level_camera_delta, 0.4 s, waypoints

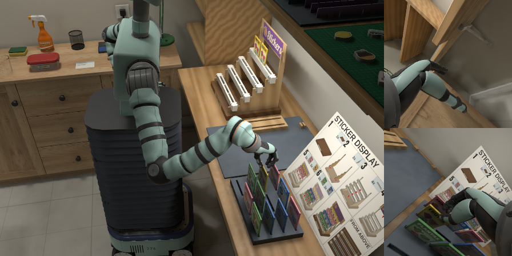R 234 864 904, 7 100 2, 98 -7 18, 9, tips 13 29 105, 18 50 106, 4 51 105. L -187 1115 1720, 45 82 35, -65 57 -51, 81, tips 13 10 103, 18 -89 104, 3 -90 105. Base. Camera 1844, 0 62 79, 100 1 0

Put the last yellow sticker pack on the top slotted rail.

R502518501499500500505t500497500i500503500m500502500 L500500500500500500500
